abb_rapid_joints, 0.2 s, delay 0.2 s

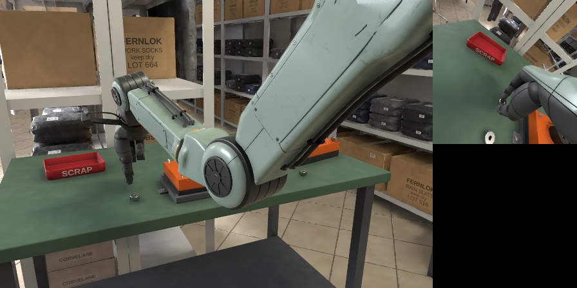R joints -20 32 77 -14 -75 21, 751 213 41, -1 -1 -100, 100 -3 -1, 6, tips 20 39 148, 21 73 150, 9 54 75, -14 51 67. Torso joints 661. Base. Camera -110 280 367, 90 -32 -28, -34 -94 0
MoveAbsJ [-20.0,32.3,77.3,-13.6,-75.5,21.0], vmax, fine, tool0;
g_MoveTo 5.5;
Set_thumb [19.5,38.7,148.4];
Set_index [21.0,72.7,150.2];
Set_middle [8.5,54.0,75.4];
Set_ring [-14.2,51.3,67.1];
Set_torso [661.0];
Set_base [0.0,0.0,0.0];

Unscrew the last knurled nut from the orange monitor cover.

MoveAbsJ [-20.9,32.0,74.7,-14.3,-72.6,22.7], vmax, fine, tool0;
g_MoveTo 0.0;
Set_thumb [20.5,49.6,145.6];
Set_index [23.1,60.9,146.5];
Set_middle [8.5,53.5,76.0];
Set_ring [-13.7,50.9,67.3];
